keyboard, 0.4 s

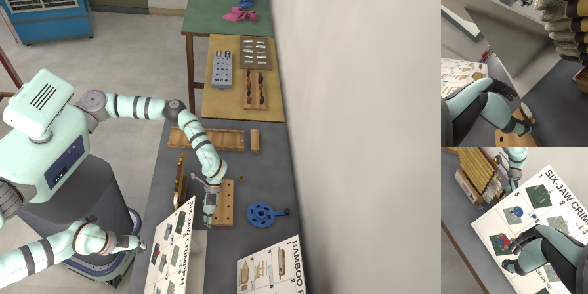R -233 940 322, 0 100 1, 99 0 17, 21, tips 13 23 104, 17 57 106, 3 56 105. L 0 1022 480, -1 100 -2, 4 2 100, 56, tips 13 -5 105, 18 -74 106, 4 -73 106. Base. Camera 1063, 4 78 62, 100 -5 0

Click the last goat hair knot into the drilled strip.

L> f10
